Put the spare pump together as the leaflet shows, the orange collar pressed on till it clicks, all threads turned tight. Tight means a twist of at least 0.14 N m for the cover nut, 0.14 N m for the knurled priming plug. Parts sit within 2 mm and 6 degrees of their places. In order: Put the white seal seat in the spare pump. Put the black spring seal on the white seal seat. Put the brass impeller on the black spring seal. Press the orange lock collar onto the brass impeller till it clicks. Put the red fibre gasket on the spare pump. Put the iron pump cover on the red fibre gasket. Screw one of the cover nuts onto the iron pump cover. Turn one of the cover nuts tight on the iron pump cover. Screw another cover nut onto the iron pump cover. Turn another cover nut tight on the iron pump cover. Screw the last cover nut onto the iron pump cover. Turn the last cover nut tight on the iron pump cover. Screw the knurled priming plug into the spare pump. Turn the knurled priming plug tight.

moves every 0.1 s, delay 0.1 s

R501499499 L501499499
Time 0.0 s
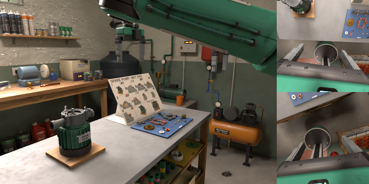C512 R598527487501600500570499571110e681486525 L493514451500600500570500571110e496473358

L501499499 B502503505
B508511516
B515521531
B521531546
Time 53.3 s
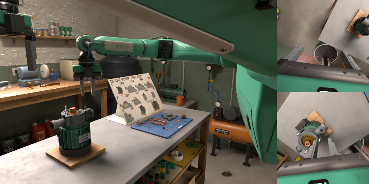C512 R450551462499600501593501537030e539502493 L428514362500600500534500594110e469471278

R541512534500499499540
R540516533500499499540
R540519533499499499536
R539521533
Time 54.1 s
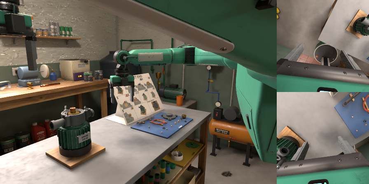C512 R485568491500600500592500540089e575510513 L428514362500600500534500594110e469471278

R538522532500499500500
R537521531
R538522531501499499500
R538522532
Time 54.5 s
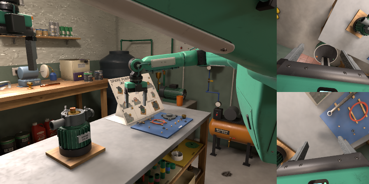C512 R501579506500600500591500541089e593511516 L428514362500600500534500594110e469471279

R538522531500499500500
R538522532
R538522532500499500500
R536522531
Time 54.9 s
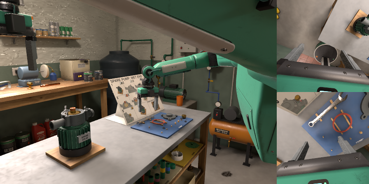C512 R518589520500600500591500542089e609512516 L428514362500600500534500594110e469471279

R533524528501499500500
R528523523
R519519515500499500500
R510512507
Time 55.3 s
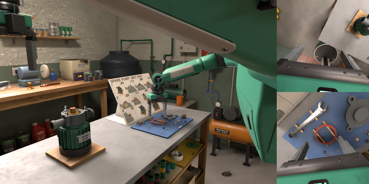C512 R530599530500600500590500544089e616512515 L428514362500600500534500594110e469471279

R504505502
hold
hold
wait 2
R500498498
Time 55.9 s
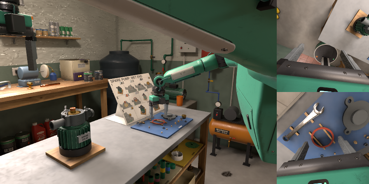C512 R531601531500600500590500544089e617512515 L428514362500600500534500594110e469471279

hold
R500498498
hold
hold
R501505498501500500500
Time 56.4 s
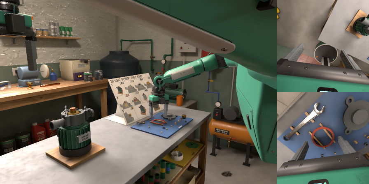C512 R531600530500600500590500544089e616512515 L428514362500600500534500594110e469471279

R501511498
R501514498501500499500
R501514499
R501510498
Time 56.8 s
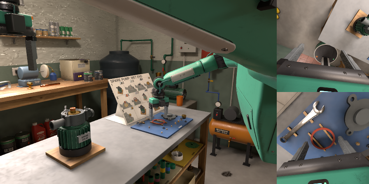C512 R531606530501600501590498544089e614514515 L428514362500600500534500594110e469471279

R501506498
hold
hold
R500498499500500500486
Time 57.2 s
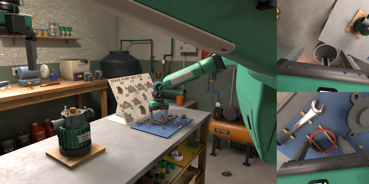C512 R531608530501600501590498544089e614514515 L428514362500600500534500594110e469471279

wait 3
R501499499500500500495
hold
hold
R501490499
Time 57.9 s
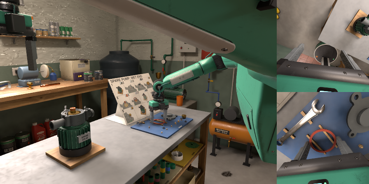C512 R531608530501600501590498544079e614514515 L428514362500600500534500594110e469471279

R500480498
R495469494e500490501
R488463488e495492501
R478465479500499500500
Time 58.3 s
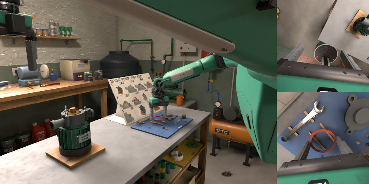C512 R529599529501600501590499544079e615511516 L428514362500600500534500594110e469471279

R470472471500497500500
R465474468500496500500
R464474468500496500500
R465474468500495500500
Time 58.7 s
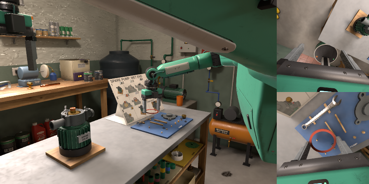C512 R515586517501600501588499547079e604512516 L427514362500600500534500594110e469471279

R466475468500495500500
R466475468500495500500e461497497
R465474467500495501500e461493496
R465475468500495501500e460494494
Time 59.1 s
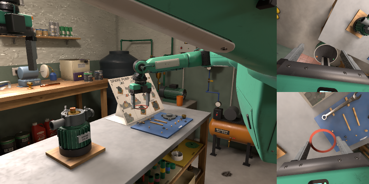C512 R500576504501600501584499554079e589510515 L428514362500600500534500594110e469471279

R466475468500495500500
R465474468500495500500
R465475468500495501500
R465476467500495501500
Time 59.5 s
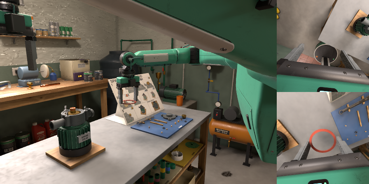C512 R482564489500600501579499561079e572508512 L428514362500600500534500594110e469471279

R466478467500495500500
R464480466500495500500
R463483466500495500500
R462487466500495501500
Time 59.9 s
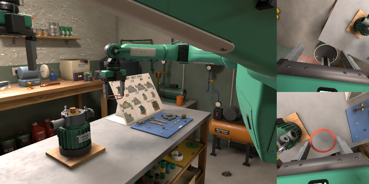C512 R467556476501600501575499566079e553505503 L427514362500600500534500594110e469471279

R462491465500495501500
R461495464500495501500
R462498465500495501500
R463500466500495501500
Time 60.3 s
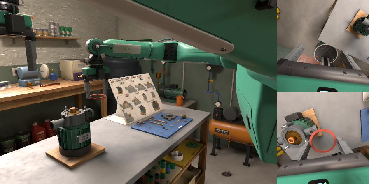C512 R450553461500600500570500572079e535504490 L427514362500600500534500594110e469471278

R466501469500496501500
R474503476500496501500
R482504483500495501500
R489504490500495501500
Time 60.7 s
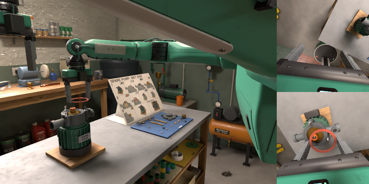C512 R436555449500600500565500576079e524504478 L427515361500600500534500594110e469471278

R494503494500496501500
R497504497500497500500
R498505497500498500500
R499503498
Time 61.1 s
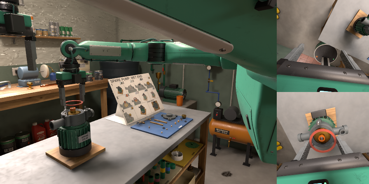C512 R433557447500600500560500580079e522505475 L427514362500600500534500594110e469471278

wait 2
R502499500
hold
R502499500
R503499501
hold
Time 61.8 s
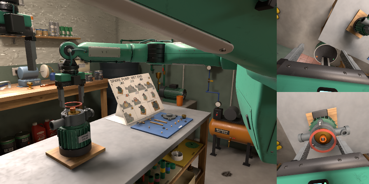C512 R432557446500600500560500580079e522505475 L427514362500600500534500594110e469471278

hold
hold
R501503499501500500500
R501505499502500500500
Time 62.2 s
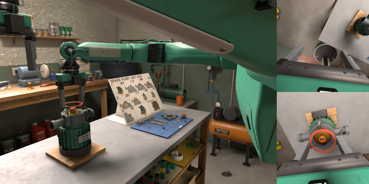C512 R432557447500600500560500580079e522505475 L427514362500600500534500594110e469471278

R501503500
hold
hold
R502499500
R502501500
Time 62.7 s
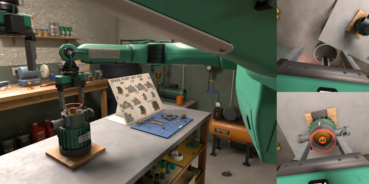C512 R432559447500600502560499580079e521506475 L427514362500600500534500594110e469471278

R501504500
R501505500
R501505500
R501504500
